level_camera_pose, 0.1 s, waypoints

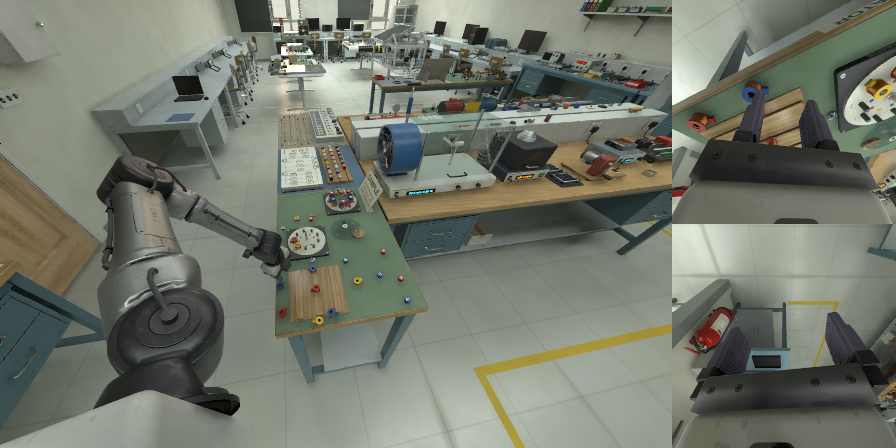R 373 272 -489, 0 100 0, -36 0 93, 94. L -198 691 460, 4 99 16, 39 -16 91, 44. Base. Head 69 45. Camera 751, 0 70 71, 100 0 0
R593568128500600500464500593094 L451673365504599516539484591044 B500500500 E500500

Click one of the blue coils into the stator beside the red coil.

L448675356504598518535482592044 E498500
